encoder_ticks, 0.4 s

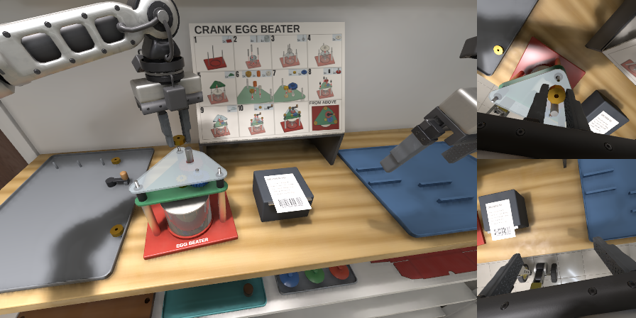R joints 109 78 -80 125 -82 95 38, 376 -300 227, 34 6 -94, 18 -98 0, 110. L joints 103 26 -87 80 -79 101 88, 493 116 200, -1 0 -100, 54 -84 0, 25. Torso joints 382. Base. Camera 127 -2 419, 80 -2 -60, -2 -100 0
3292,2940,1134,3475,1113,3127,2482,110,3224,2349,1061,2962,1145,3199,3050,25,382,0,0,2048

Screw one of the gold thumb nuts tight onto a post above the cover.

3292,2940,1134,3475,1113,3127,2482,110,3208,2352,1052,2946,1127,3182,3027,0,382,0,0,2048
